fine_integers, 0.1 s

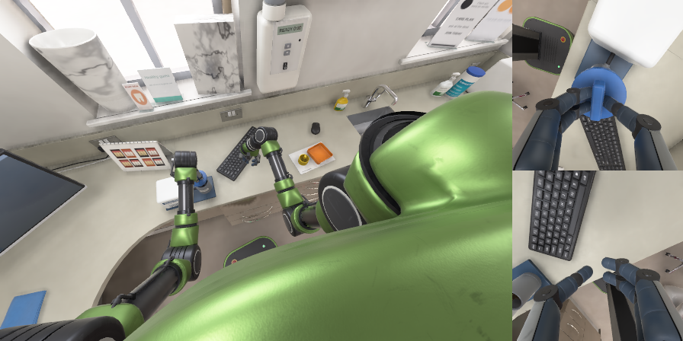R 511 -210 175, 0 0 -100, -55 -84 0, 13, tips 0 -16 145, 12 14 146, -12 14 146. L 559 67 175, -5 -1 -100, 97 22 -5, 11, tips 0 14 145, 12 -14 146, -12 -14 147. Base. Head -27 62. Camera 91 -30 949, 41 -21 -89, -45 -89 0
51109,-20975,17496,-30064,8995,-13,1284,0,-1557,14549,1151,1438,14624,-1152,1437,14623,55949,6664,17531,-19452,-24262,656,1076,0,1385,14486,1152,-1392,14621,-1151,-1409,14652,0,0,0,-4712,10864

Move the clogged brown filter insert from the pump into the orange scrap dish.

51930,-15965,17466,-30446,7584,7,1285,0,-1525,14565,1152,1470,14635,-1152,1469,14635,56670,10690,18797,-19011,-24602,665,0,0,45,13919,1151,-251,14191,-1152,-281,14210,-12,-7,-4,-4707,10864
